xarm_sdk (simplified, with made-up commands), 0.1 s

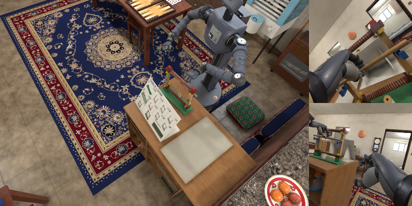R 438 -201 82, 41 71 -58, 68 18 71, 31, tips 15 15 124, 15 79 126, 6 44 74, -10 40 66, -21 39 60. L 545 233 218, 70 16 -70, -69 -12 -72, 8, tips 15 -33 124, 23 -56 125, 6 -56 125, -10 -43 56, -22 -42 51. Base. Camera 1219 932 1499, -26 -43 -87, -89 46 4
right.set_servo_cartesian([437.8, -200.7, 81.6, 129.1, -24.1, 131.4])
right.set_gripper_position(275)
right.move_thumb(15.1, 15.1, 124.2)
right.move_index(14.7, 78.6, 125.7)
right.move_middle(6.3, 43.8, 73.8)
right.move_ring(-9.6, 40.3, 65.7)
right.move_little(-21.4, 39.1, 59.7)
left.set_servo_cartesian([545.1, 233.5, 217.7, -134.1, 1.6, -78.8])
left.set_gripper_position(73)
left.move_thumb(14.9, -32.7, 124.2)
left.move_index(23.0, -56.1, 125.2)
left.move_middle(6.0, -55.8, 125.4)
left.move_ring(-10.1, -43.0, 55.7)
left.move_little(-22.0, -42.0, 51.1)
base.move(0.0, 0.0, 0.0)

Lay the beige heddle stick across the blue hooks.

right.set_gripper_position(276)
right.move_thumb(15.2, 15.2, 124.2)
right.move_index(14.7, 78.4, 125.7)
right.move_middle(6.3, 43.5, 73.4)
right.move_ring(-9.7, 41.1, 65.1)
right.move_little(-21.1, 39.2, 59.1)
left.set_servo_cartesian([545.0, 233.3, 216.3, -134.3, 1.5, -78.5])
left.set_gripper_position(0)
left.move_thumb(16.8, -53.2, 117.2)
left.move_index(21.4, -46.2, 121.2)
left.move_middle(5.1, -45.3, 120.4)
left.move_ring(-10.4, -42.5, 55.8)
left.move_little(-21.3, -41.2, 50.9)
